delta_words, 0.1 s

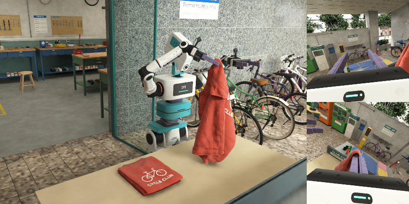R 393 255 1601, 73 31 -61, -55 -27 -79, 3. L 646 273 1715, 26 -7 -96, -97 0 -26, 80. Base. Camera 1741, 1 30 95, 100 -2 0

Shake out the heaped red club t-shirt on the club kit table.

R left 1 up 18 tipnear 5 ccw 1 tipleft 5 close 2 L left 11 down 6 away 21 cw 7 B500500500
